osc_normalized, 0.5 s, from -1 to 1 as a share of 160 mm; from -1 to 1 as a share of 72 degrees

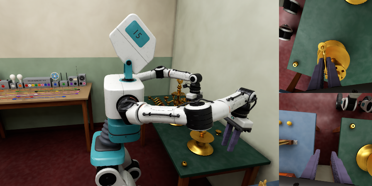R 507 -351 248, -10 0 -100, 6 100 0, 32. L 513 -16 232, 3 -8 -100, 87 50 -1, 9. Base. Camera -36 -894 741, 18 92 -34, 98 -19 2

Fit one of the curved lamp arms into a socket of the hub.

[0.000, 0.000, 0.000, 0.000, 0.000, 0.000, 0.50, 0.170, 0.029, -0.083, 0.002, 0.003, -0.005, 1.00, 0.000, 0.000, 0.000]
